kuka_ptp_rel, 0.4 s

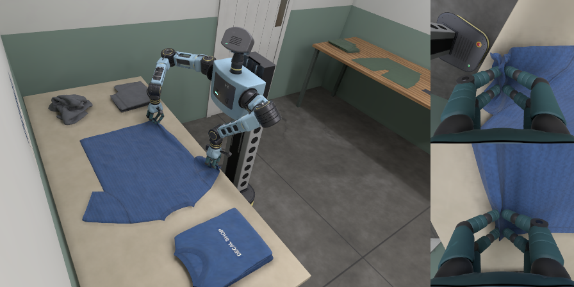R joints 81 62 -96 115 79 -79 53, 426 -243 32, 0 0 -100, 100 2 0, 0, tips 19 -9 128, 19 7 128, -19 8 128, -19 -9 128. L joints -41 130 14 140 -95 46 105, 314 242 33, 0 0 -100, 84 54 0, 0, tips 19 10 128, 19 -6 127, -19 -8 129, -19 8 128. Torso joints 659. Base. Camera 1039 1154 1148, -48 -60 -64, -84 54 12

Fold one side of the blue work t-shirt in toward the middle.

R: PTP_REL {A1 -0.29, A2 -1.64, A3 -0.05, A4 -2.77, A5 0.61, A6 0.13, A7 -1.17}
R: GRIP(0.0)
L: PTP_REL {A1 -1.89, A2 0.77, A3 1.41, A4 -2.33, A5 1.91, A6 -0.24, A7 -1.79}
SET_base({forward -56.3, left -0.4, turn_left 0.00})
